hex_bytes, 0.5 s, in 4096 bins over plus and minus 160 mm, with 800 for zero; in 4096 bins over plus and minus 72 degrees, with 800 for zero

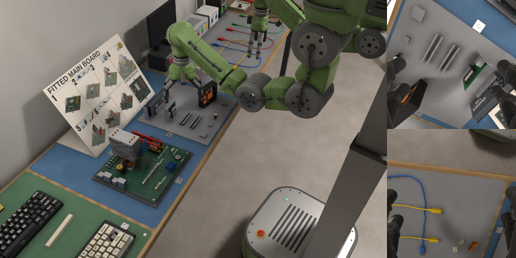R 264 771 1323, 0 100 0, -32 0 -95, 126, tips 18 -74 147, 18 74 147, -18 74 147, -18 -74 147. L -52 791 1009, 0 100 0, -100 0 -6, 110, tips 18 63 147, 18 -63 146, -18 -63 147, -18 63 147. Base. Camera 930, -1 69 72, 100 2 0

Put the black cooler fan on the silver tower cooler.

80080080080080080000080080080080080080080080080080080080066A6A17E47FC7F9B9E20F800800800800800800800800800800800800800800800
